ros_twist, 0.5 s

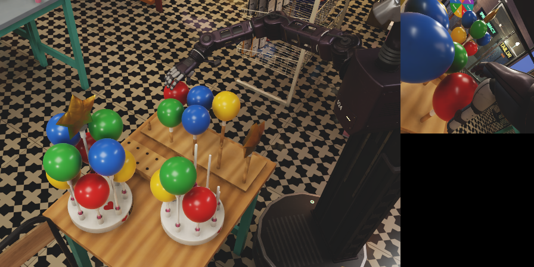R 576 -389 191, 35 16 -92, 73 57 38, 81, tips 13 -17 99, 17 100 96, 3 103 95, -11 105 93, -24 101 75. Base. Camera 771 765 1204, -16 -66 -74, -98 19 4

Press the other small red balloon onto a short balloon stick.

twist: {linear: {x: 0.017, y: 0.009, z: -0.048}, angular: {x: 0.00, y: 0.00, z: 0.00}}
gripper: {position: 0.081}
thumb: {thumb_x: 0.001, thumb_y: -0.004, thumb_z: -0.003}
index: {index_x: 0.000, index_y: 0.001, index_z: 0.003}
middle: {middle_x: 0.000, middle_y: -0.002, middle_z: 0.003}
ring: {ring_x: 0.000, ring_y: 0.000, ring_z: 0.000}
little: {little_x: 0.000, little_y: 0.000, little_z: 0.000}
cmd_vel: {linear: {x: 0.000, y: 0.000}, angular: {z: 0.000}}
